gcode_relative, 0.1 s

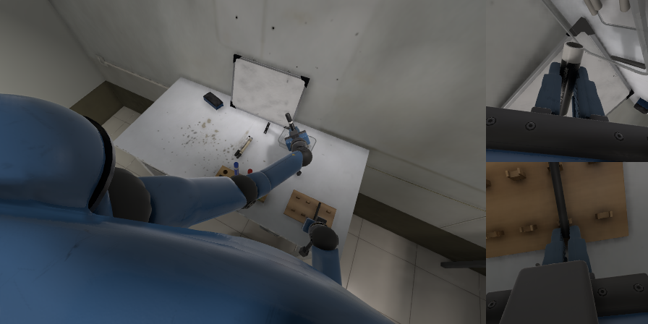R 360 -169 776, 42 -3 -91, -7 -100 0, 9. L 725 37 856, 85 30 -43, -48 76 -44, 19. Base. Camera 91 26 1603, 45 20 -87, 40 -92 0

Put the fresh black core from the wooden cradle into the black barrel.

T1 G91 G1 X0.1 Y0.0 Z1.9 A0.0 B0.0 C0.0 S7.8
T2 G91 G1 X0.4 Y1.4 Z0.7 A0.0 B0.0 C0.0 S0.0
